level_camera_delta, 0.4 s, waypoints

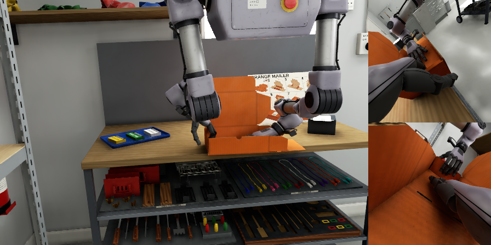R 289 456 1214, -30 95 -4, -95 -30 -3, 29, tips 55 104 74, 30 143 97, 5 154 101, -20 145 97, -44 122 85. L 58 373 1201, -3 100 -1, -100 -3 -4, 37, tips 77 -31 107, 24 -83 125, 5 -84 126, -14 -84 122, -39 -101 104. Base. Camera 1214, -1 23 97, 100 4 0

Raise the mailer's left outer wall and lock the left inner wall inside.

R509515496497501489485t500500500i499489510m500475521r502484515l500500501 L494522500500499500485t500500500i500506500m500509499r500503499l500498500 B500500500
